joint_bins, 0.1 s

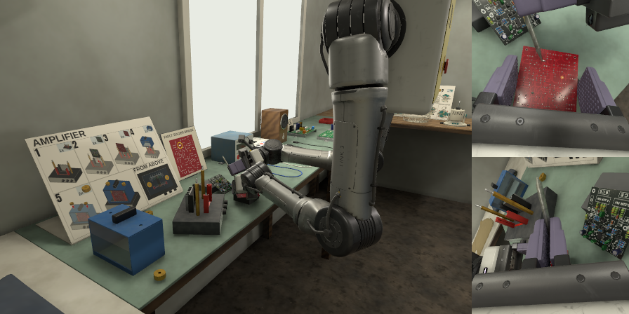R joints 3 5 -17 93 72 -47 147, 482 -18 842, 47 85 -25, 63 -51 -58, 5. L joints -8 6 -26 105 27 -41 149, 409 6 797, 59 -62 -53, -72 -69 0, 75. Torso joints 406. Base. Camera -113 850 1209, 53 -79 -29, -83 -56 0

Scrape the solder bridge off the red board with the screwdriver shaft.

127 128 128 129 127 128 128 1 128 128 128 128 128 128 128 176 128 128 128 128
